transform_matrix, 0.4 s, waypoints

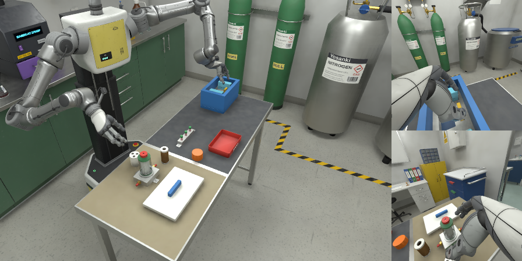R 556 -297 210, 42 52 -75, 78 -63 0, 84, tips 11 2 134, 26 101 136, 6 102 135, -10 43 71. L 547 497 168, 49 9 -87, 18 -98 0, 29, tips 13 -19 134, 17 -83 136, 7 -47 80, -11 -43 71. Base. Camera 1392 -816 937, -51 62 -60, 77 64 0
right matrix: 0.467 0.780 0.416 0.556 0.583 -0.626 0.518 -0.297 0.664 0.001 -0.747 0.210; gripper: 0.084; thumb: 0.011 0.002 0.134; index: 0.026 0.101 0.136; middle: 0.006 0.102 0.135; ring: -0.010 0.043 0.071
left matrix: 0.855 0.183 0.486 0.547 0.158 -0.983 0.093 0.497 0.495 -0.003 -0.869 0.168; gripper: 0.029; thumb: 0.013 -0.019 0.134; index: 0.017 -0.083 0.136; middle: 0.007 -0.047 0.080; ring: -0.011 -0.043 0.071
base: 0.000 0.000 0.000

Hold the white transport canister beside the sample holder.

right matrix: 0.432 0.613 0.662 0.499 0.334 -0.790 0.514 -0.292 0.838 -0.001 -0.546 0.139; gripper: 0.080; thumb: 0.011 0.004 0.134; index: 0.025 0.101 0.135; middle: 0.006 0.099 0.135; ring: -0.010 0.044 0.071
left matrix: 0.850 -0.141 0.507 0.532 -0.121 -0.990 -0.072 0.447 0.512 0.000 -0.859 0.228; thumb: 0.013 -0.018 0.134; index: 0.016 -0.082 0.136
